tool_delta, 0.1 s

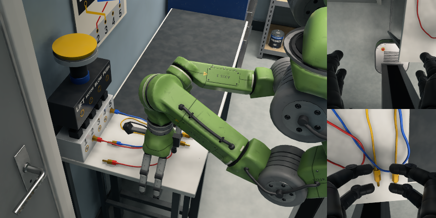R 71 890 865, -1 100 1, 38 0 92, 24, tips 19 -20 131, 18 20 131, -18 19 131, -18 -20 131. L 9 746 595, 0 100 0, 30 0 95, 126, tips 18 74 147, 18 -74 147, -18 -74 147, -18 74 147. Base. Camera 932, 2 67 74, 100 -3 0

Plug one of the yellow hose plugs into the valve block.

R470489517501501494504t500498500i500502500m500502500r500498500 L499500500 B500500500
